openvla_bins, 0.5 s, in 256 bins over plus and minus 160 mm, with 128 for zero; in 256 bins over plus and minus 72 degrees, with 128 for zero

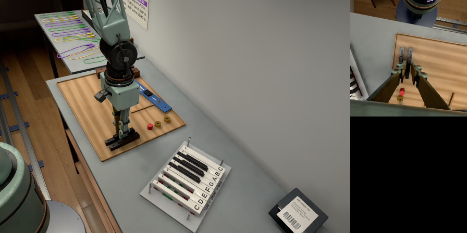R -206 54 899, -13 72 68, -60 -61 52, 19. Base. Camera 732, 13 -72 -69

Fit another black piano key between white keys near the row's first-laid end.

128 129 129 129 128 128 11 128 128 128
